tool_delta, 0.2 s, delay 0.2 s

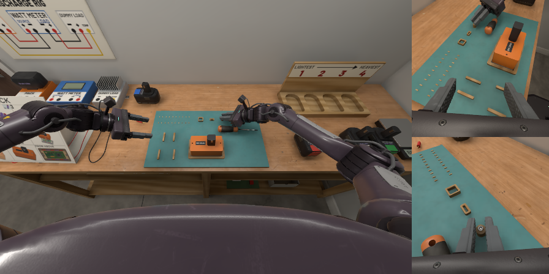R 91 608 501, -71 57 41, 50 -1 87, 14. L -233 488 347, 74 61 27, 35 0 -94, 73. Base. Head 0 58. Camera 1529, 0 85 53, 100 0 0

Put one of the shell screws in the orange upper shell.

R500500500500500500491 L500500500 B500500500 E499500
